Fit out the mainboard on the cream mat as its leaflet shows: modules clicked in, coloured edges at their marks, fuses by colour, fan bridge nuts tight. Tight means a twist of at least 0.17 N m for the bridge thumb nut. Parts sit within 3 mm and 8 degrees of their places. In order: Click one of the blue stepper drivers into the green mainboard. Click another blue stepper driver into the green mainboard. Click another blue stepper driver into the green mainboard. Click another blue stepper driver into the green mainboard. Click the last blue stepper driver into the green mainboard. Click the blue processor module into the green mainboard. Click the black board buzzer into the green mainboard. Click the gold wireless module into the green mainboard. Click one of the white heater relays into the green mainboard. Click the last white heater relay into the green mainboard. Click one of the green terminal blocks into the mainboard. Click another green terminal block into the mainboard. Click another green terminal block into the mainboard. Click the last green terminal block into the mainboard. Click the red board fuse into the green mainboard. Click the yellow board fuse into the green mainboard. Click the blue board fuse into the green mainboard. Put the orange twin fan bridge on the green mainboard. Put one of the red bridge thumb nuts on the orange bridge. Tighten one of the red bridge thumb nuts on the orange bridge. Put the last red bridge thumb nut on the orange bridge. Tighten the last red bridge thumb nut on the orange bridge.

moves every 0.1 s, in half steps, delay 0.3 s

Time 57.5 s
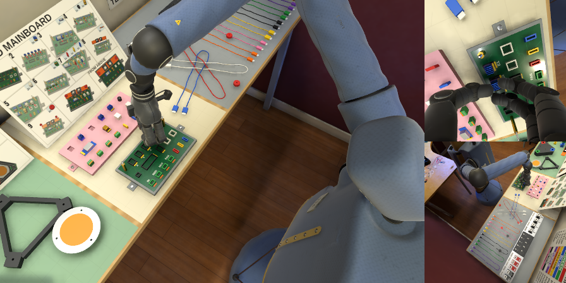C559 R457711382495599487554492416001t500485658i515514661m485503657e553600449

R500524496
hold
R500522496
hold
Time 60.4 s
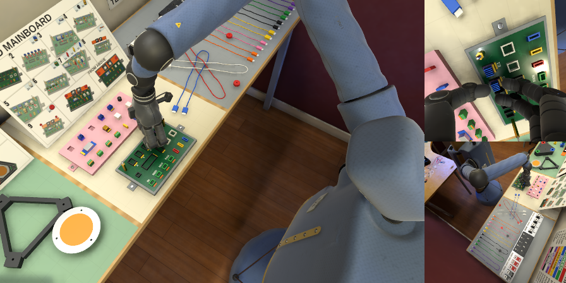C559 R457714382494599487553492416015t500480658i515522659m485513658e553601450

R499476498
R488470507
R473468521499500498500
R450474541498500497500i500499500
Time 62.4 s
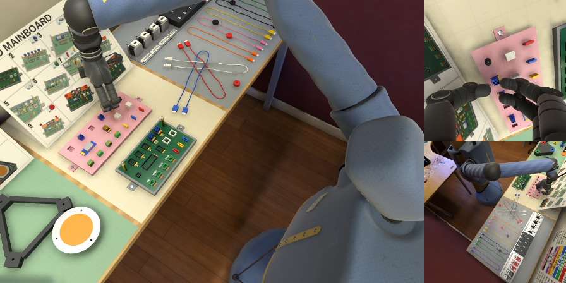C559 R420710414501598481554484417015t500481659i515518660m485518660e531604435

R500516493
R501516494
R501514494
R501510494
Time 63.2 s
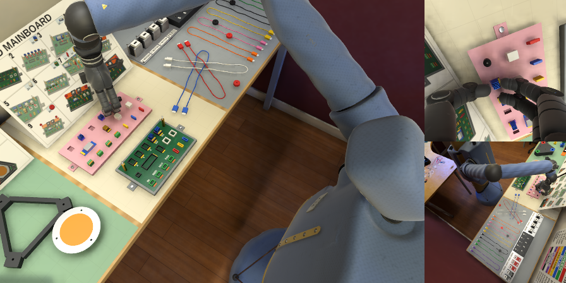C559 R420715413502598481555483418015t500481659i515518660m485518660e530606435

R501498497t500505500i500495500m500495500
Rt500504500i500495500m500495500
Rt500499499i500500499m500495500
Ri500500499m500495500
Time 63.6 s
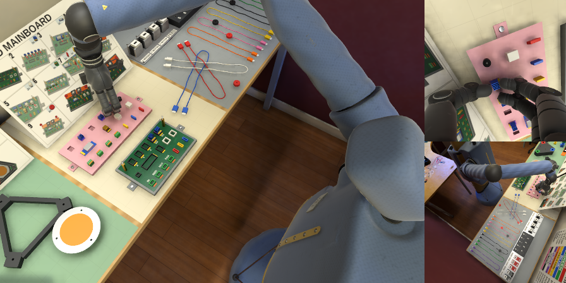C559 R420715412502598481555484418009t500484659i515515660m485515660e530607435

Rt500501499i500498499m500500499
Rt500504499i500496499m500500499
Rt500504499m500500499
hold
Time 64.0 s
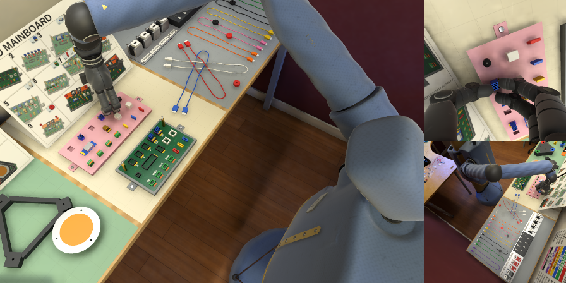C559 R420715412502598482555484418005t500484659i515514660m485509660e530607435

R501500497
R501504497
R501506497
R501492497t500503498i500495498
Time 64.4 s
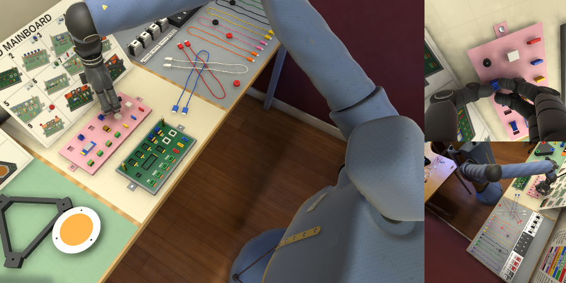C559 R420715413502598481555484418004t500485659i515514661m485509659e530607435

R504472495t500504498
R515454483m500499499
R532448464t500505497i500494497m500498499
R551454442
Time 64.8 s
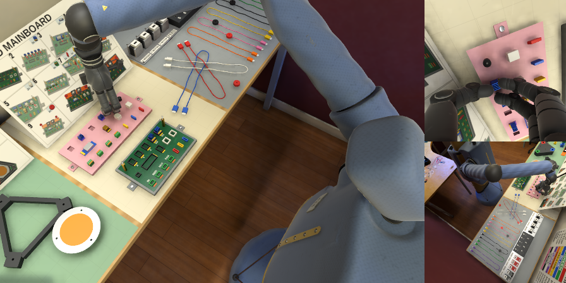C559 R420715412502598482555484418004t500485659i515514660m485509659e530607435

R565468426e542476518
R572480419500500500500t500505497i500493497m500499500e542482521
R575488416t500506497e536490524
R575498416e530500526
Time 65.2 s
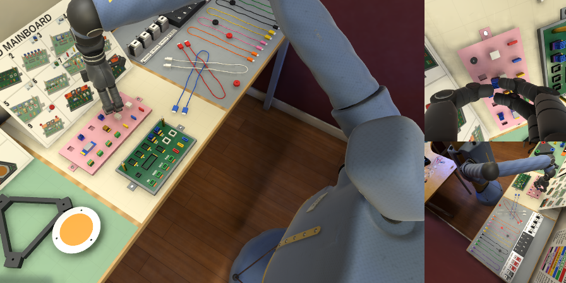C559 R426706406501598482555484418002t500486659i515514661m485508658e536601436

R571504418i500492496m500499500e524506523
R565514426i500491496e515512521
R553520441e507516519
R532524464e500518514
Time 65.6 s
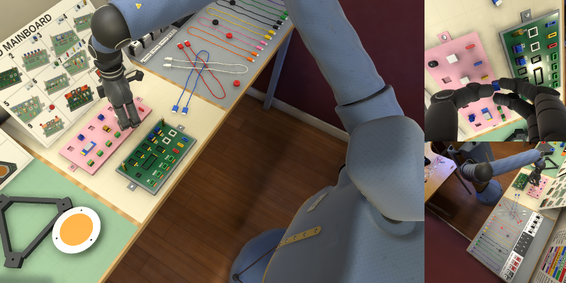C559 R441703389501598482554485418002t500486659i515514661m485507658e545597441

R513524483
R503514493
hold
hold
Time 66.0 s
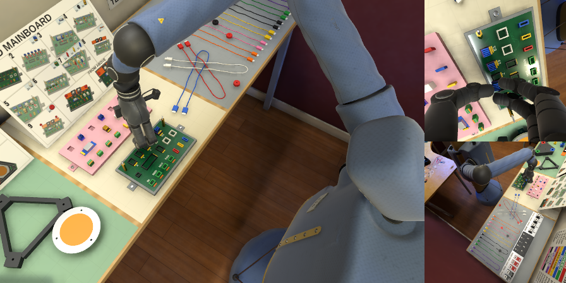C559 R452707376501598482555485418001t500486659i515514661m485506658e547599444

hold
R502498496521488503500
R503500498539478506500
R503500493531482504500
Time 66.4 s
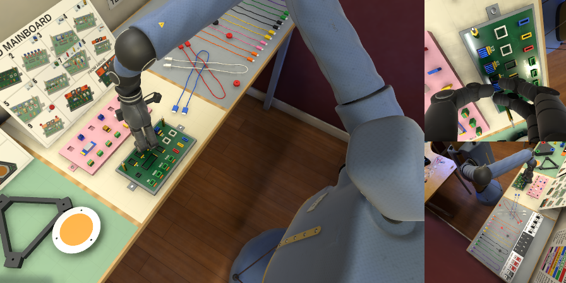C559 R453709376502598482554484418001t500486659i515514661m485506658e546601445

R502502496513492501500
R501506502
R500504500
hold
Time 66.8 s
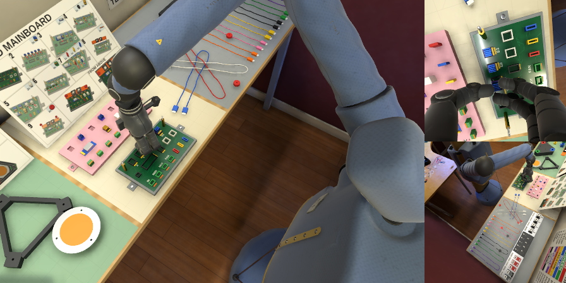C559 R453710376500600500563500423001t500486659i515514661m485506658e542593435

R501504497
hold
R499504498
hold
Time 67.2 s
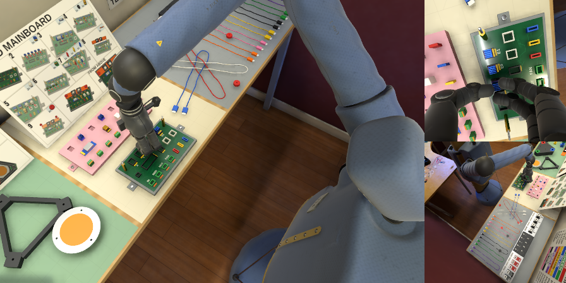C559 R453711376500600500564500423001t500486659i515514661m485506658e542593434

hold
R500504496506498501500t500507497i500490495m500498499
R501506497510496501500t500509495i500487493m500496498
R500508496507496500500t500510495
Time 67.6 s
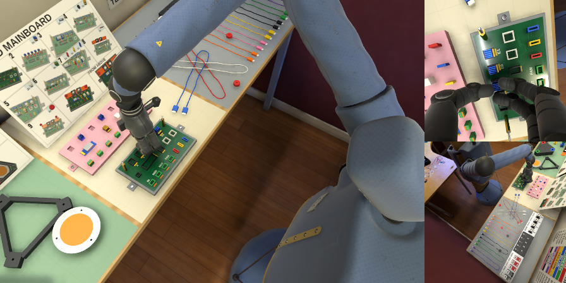C559 R453711376500600500564500423001t500486659i515514661m485506658e541593435

R500510496i500486492
R501512497
R501516497
R499518498
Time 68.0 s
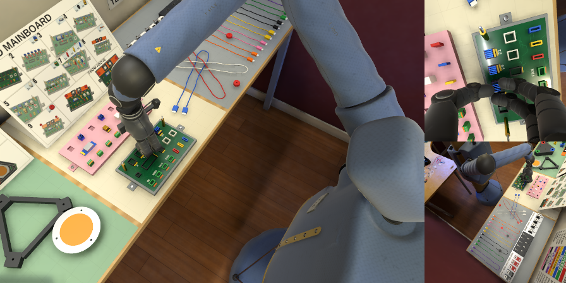C559 R453712376500600505565504424000t500487659i515515661m485503656e540592432

R499520498
R499516498t500511493i500487496
R499520498e494508501
hold
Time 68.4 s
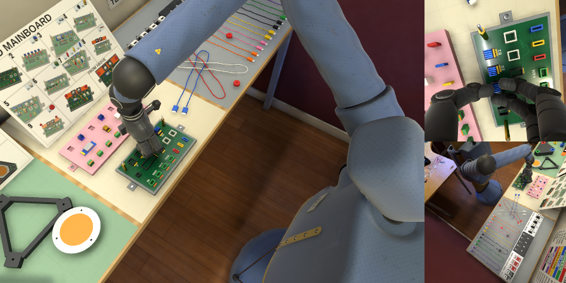C559 R453714376500600505565503424000t500487659i515515659m485503656e539593432

hold
R499508498
R501500497t500508496i500490498
R501498497t500503498i500496499
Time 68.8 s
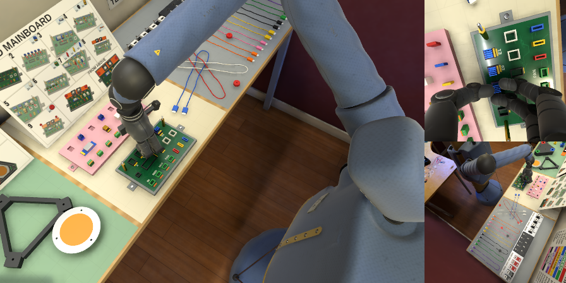C559 R453714376500600505565503424000t500487658i515516659m485502656e539592432

Rt500499499i500500499m500501500
Rt500497499i500502499m500502500
Rt500496500i500503500m500504500
Rt500495500i500505500m500505500
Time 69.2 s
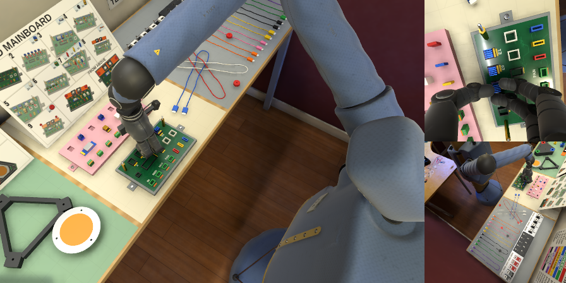C559 R453713376500600505566503425000t500487659i515516659m485502656e539592431

Rt500495500i500507501m500512502
Rt500497500i500508502m500512503
Ri500507502
Ri500501501m500505502
